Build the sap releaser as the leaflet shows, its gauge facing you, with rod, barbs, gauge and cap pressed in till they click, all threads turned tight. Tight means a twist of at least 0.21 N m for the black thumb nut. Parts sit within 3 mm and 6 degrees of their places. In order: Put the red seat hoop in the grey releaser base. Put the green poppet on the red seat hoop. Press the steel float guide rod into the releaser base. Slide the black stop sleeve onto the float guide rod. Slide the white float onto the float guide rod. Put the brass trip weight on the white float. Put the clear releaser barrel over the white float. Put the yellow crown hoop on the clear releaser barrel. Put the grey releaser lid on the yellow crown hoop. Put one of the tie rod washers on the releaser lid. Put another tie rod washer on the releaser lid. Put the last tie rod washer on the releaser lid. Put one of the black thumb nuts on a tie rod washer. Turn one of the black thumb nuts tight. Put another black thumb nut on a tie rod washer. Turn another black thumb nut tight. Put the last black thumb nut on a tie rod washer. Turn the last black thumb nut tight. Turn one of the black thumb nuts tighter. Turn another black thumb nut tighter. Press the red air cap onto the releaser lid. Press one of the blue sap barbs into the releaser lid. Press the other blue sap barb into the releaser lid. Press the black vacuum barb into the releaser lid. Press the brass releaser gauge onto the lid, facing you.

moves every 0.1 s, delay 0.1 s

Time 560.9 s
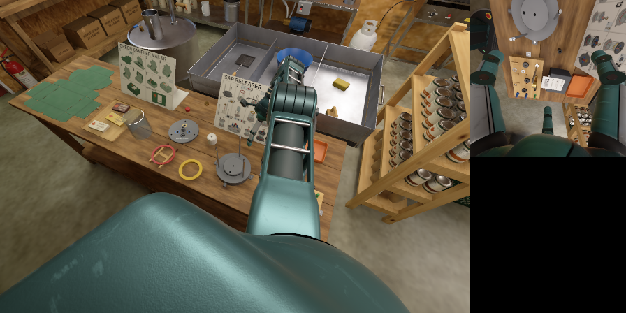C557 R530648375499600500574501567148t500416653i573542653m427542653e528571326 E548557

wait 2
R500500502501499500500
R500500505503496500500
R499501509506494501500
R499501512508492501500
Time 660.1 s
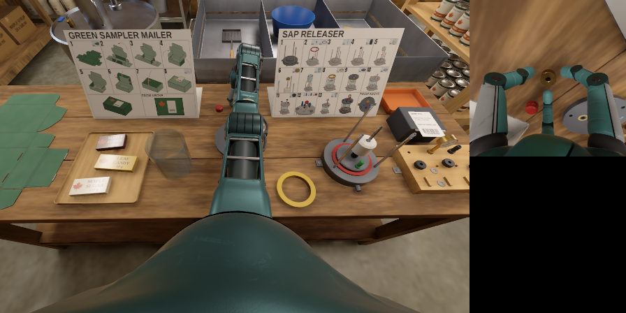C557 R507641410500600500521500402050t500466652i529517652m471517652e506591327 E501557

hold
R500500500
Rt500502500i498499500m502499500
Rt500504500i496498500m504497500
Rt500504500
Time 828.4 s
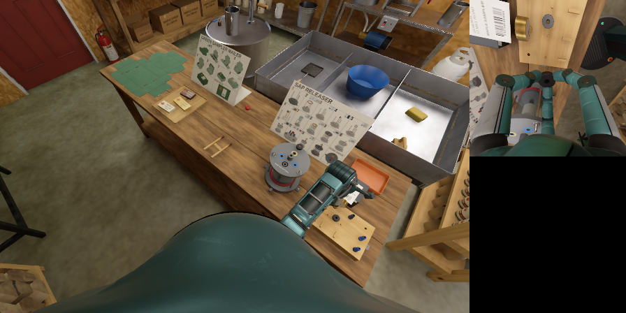C557 R588679324501600499411501454021t500479652i516509652m485509652e527640272 E501557

R462475537500489501500i483488490m518488489
R463478536500489501500i483488490m517488489
R461482538500489500500i483488490m517488489
R459485540500488500500i483488490m517488489
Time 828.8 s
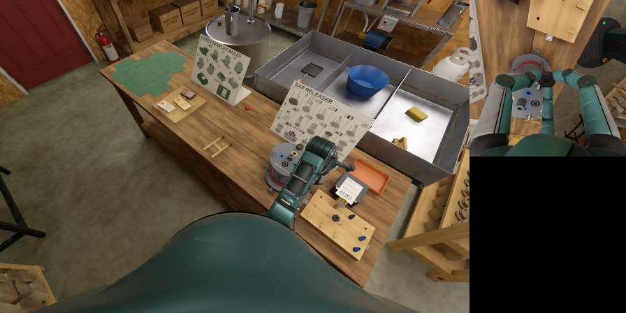C557 R572668340501600499420500440021t500479652i516509652m485509652e524638279 E501557

R458486541500488501500i483488489m517488489
R458488540500488501500i483488489m517488489
R460494538501489500500t500516492i483488489m517488489
R464500534501490500500i483488490m517488489
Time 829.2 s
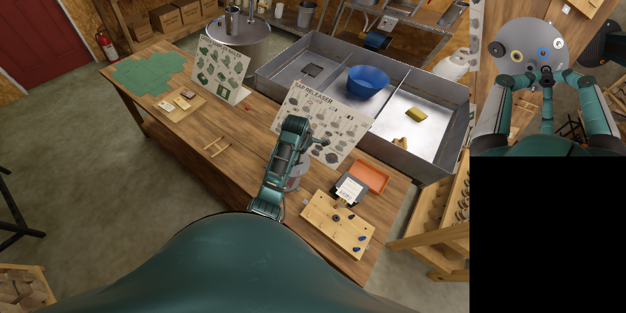C557 R554663357501600499432500426021t500479652i516509652m485509652e519634289 E501557

R472507527500492501500i483488490m517487489
R480513520500494501500i483488490m517487489
R489516511501496500500i483488490m517487489
R496514504i483487490m517487489
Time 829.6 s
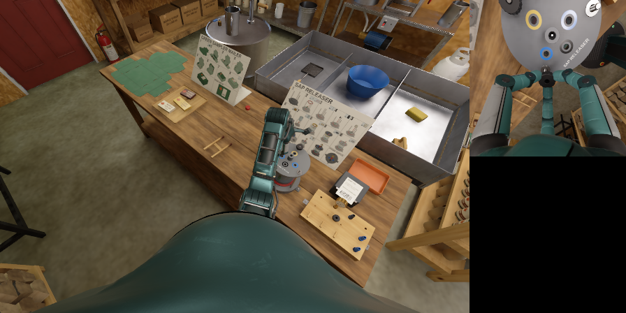C557 R543667368501600499441500419021t500480652i516509652m485509652e515632295 E501557

R499508500i483487490m517487489
Ri483487489m517487489
R500500500i483487489m517487489
Ri483487489m517487489
R500501500i483487489m517487489
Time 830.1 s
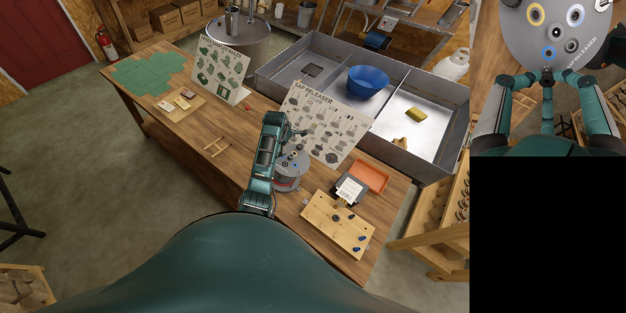C557 R542670369501600500441501419021t500480652i516509652m485509652e514632294 E501557

R501502500500500501500i483487489m517487489
R501502500i484487489m517487489
R501501500i484487489m517487489
R500501500i484487490m517487489
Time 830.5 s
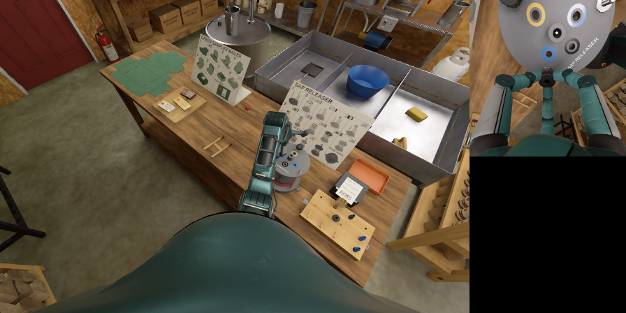C557 R542671369500600500441500419021t500480652i516509652m485509652e514632294 E501557

R500503500i484487490m517487489
R500504500i484487490m516487489
R500505500i484487490m516487489
R500506500i484487490m516487489
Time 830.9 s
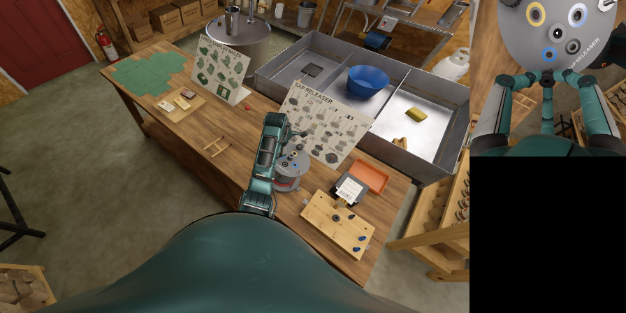C557 R543672369500600500441500419021t500480652i516509652m485509652e514632294 E501557

Ri484487490m516487490
Ri484487490m516487490
Ri484487490m516487490
Ri484487490m516486490
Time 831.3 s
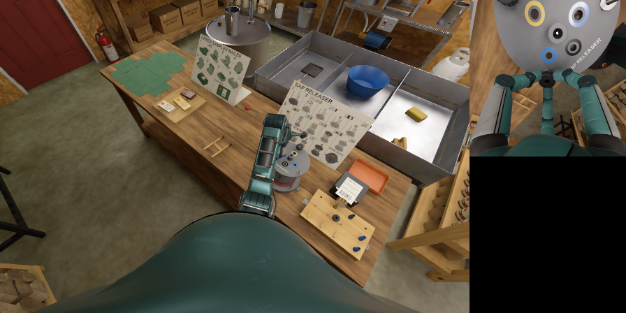C557 R542673369500600500441500419021t500480652i516509652m484509652e514633294 E501557

Ri484486490m516486490
R500501500i484486490m516486490
R500503501i484486490m516486490
R500505501i484486490m516486490
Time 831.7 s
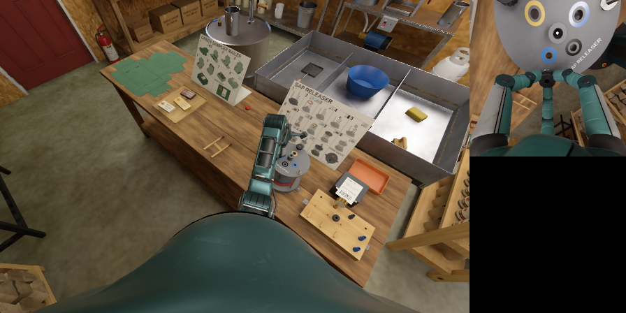C557 R542673369500600500441500419021t500480652i516509652m484509652e514633294 E501557

R500504500i484486490m516486490
R501502501i484486490m516486490
R501502501i484486490m516486490
Ri484486490m516486490
Ri484486490m516486490
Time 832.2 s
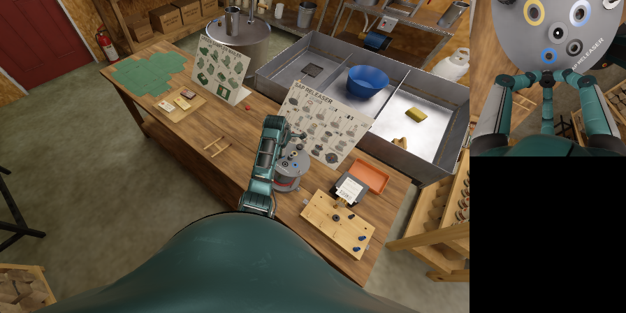C557 R543674369500600500441500419021t500480651i516509652m484509652e514633294 E501557

R501502501500504500500i484486490m516486490
R501502501500521501500i484486490m516486490
R501502501500540501500i484486490m516486490
R501502501500550500500i484486490m516486490
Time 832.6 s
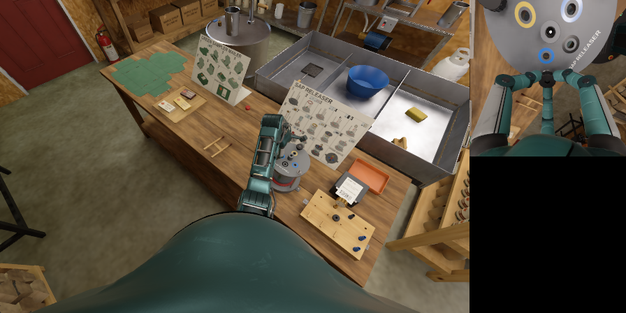C557 R542674369499600500426499433021t500480651i516509652m484509652e513632295 E501557

R500502501499553499500i484486490m516486490
R501502500499553500500i484486490m516486490
R501502500500553500500t500512495i488489493m512489493
R501501500500552499500t500504498i496496498m504496498
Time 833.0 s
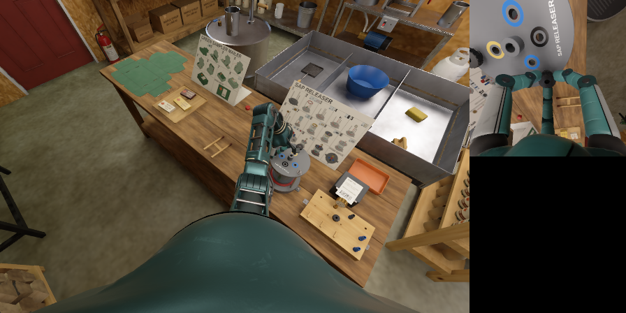C557 R542675369499600500400499503021t500480651i516509652m484509652e512625304 E501557

R501501500499548499500t500499500i501500500m499500500
R501501499499531500500t500499500
R501501499499508500500t500499500i501501500m499501500
R501501500499480501500t500498500i502501500m498501500
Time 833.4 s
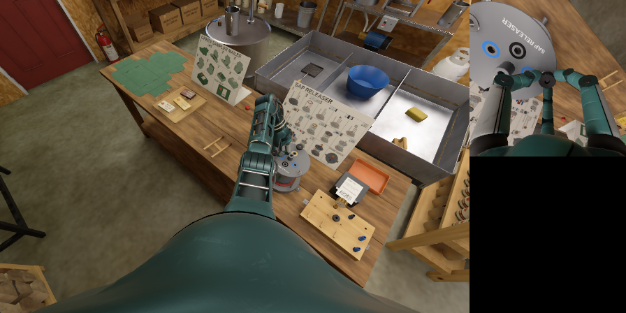C557 R542675369500600500417500555025t500478652i518510652m482510652e514614314 E501557

R501500500500457501500t500497500i502501500m498501500
R501499499500447500500t500498500
R501499499500445499500t500501500
R500500500500445500500t500501500i502501500m498501500
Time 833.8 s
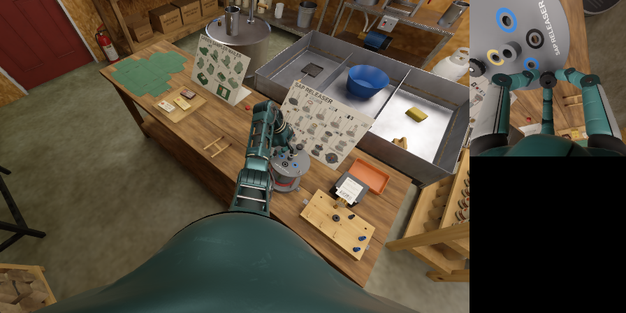C557 R543675369499600499400499497030t500475652i520512652m481511652e512623306 E501557

R500500500500445500500t500501501i498499500m502499500
R500500500501445500500t500503501i496498500m503498500
R501500499501450501500t500504500
R501500499501468500500t500504499i495497498m505497498
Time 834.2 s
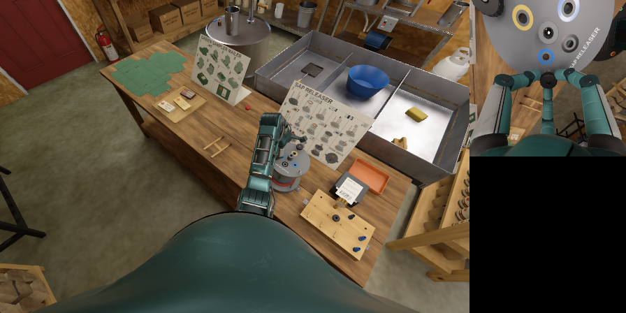C557 R543675369500600499434499425027t500478653i519511653m482511653e513632295 E501557

R501500500500492500500t500508496i489494494m512493494
R501500500500521501500t500512494i483490490m518489490
R500500500500543500500t500513494i482490490m519489489
R500499500500553500500t500512494i482490490m519489489
